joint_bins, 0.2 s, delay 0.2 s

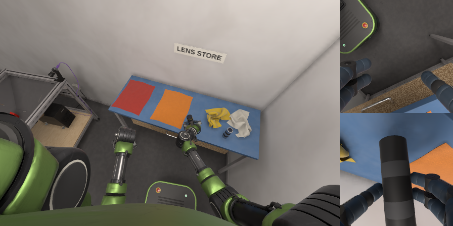R joints -35 0 77 -72 -66 -39, 564 -59 943, 71 8 -70, -35 90 -26, 32, tips 0 -24 144, 12 26 147, -12 25 146. L joints 8 -23 117 -26 -63 -137, 359 302 973, 0 0 -100, 70 71 0, 66, tips 0 42 145, 12 -41 146, -12 -41 146. Torso joints 828. Base. Camera 99 12 1818, 51 9 -86, 17 -99 0

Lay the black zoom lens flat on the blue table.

129 130 132 138 132 92 36 128 128 128 128 128 128 128 128 128 128 128 128 128 128 128 134 128 128 128 128 128 128 128 128 128 128 128 128 128
